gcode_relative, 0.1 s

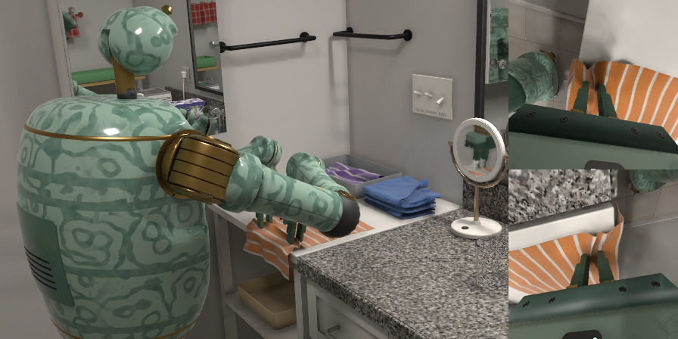R 507 23 876, 6 31 -95, -98 20 0, 17. L 533 170 874, 3 13 -99, 98 -20 0, 17. Base. Camera -528 -1093 1508, 61 74 -28, 76 -65 -7

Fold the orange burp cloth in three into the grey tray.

T1 G91 G1 X-0.3 Y0.0 Z-0.5
T2 G91 G1 X0.0 Y0.0 Z0.0 A0.0 B0.0 C0.0 S17.0
